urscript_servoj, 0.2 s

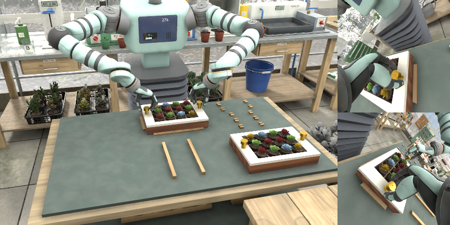R joints 78 61 -87 105 126 -49 -38, 431 -119 88, 0 -1 -100, -8 100 -1, 32, tips 13 17 105, 18 62 105, 4 61 106. L joints 82 49 -87 87 152 -85 -71, 429 117 89, -1 2 -100, 75 66 1, 32, tips 13 -17 104, 18 -61 105, 3 -62 105. Torso joints 271. Base. Camera 1548 -258 699, -85 18 -49, 21 98 0
servoj([1.3678, 1.0693, -1.5177, 1.8256, 2.2066, -0.8554, -0.6645]) # right
rq_move(155) # right
set_thumb([0.013, 0.017, 0.105]) # right
set_index([0.018, 0.062, 0.105]) # right
set_middle([0.004, 0.061, 0.106]) # right
servoj([1.4296, 0.8527, -1.5183, 1.5133, 2.6539, -1.4910, -1.2479]) # left
rq_move(155) # left
set_thumb([0.013, -0.017, 0.104]) # left
set_index([0.018, -0.061, 0.105]) # left
set_middle([0.003, -0.062, 0.105]) # left
set_torso([0.271])
set_base([0.000, 0.000, 0.0000])

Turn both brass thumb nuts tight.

servoj([1.3410, 0.9363, -1.4240, 1.6208, 2.5055, -1.2957, -1.0501]) # right
rq_move(154) # right
set_thumb([0.013, 0.016, 0.105]) # right
set_middle([0.004, 0.061, 0.105]) # right
servoj([1.3849, 0.9997, -1.5095, 1.7064, 2.4493, -1.0888, -0.9747]) # left
rq_move(154) # left
